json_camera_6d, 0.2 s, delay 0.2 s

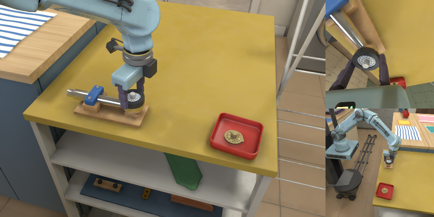R -59 -48 718, -3 74 67, 50 -57 65, 58. Base. Camera 515, 2 -74 -67
{"arm": {"position": [-0.059, -0.048, 0.718], "rotation": [-0.867, -0.352, 0.354, 0.498, -0.574, 0.650], "gripper": 0.058}, "base": [0.000, 0.000, 0.000]}

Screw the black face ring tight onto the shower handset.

{"arm": {"position": [-0.045, -0.032, 0.703], "rotation": [-0.160, -0.658, 0.736, 0.987, -0.087, 0.137], "gripper": 0.047}, "base": [0.000, 0.000, 0.000]}
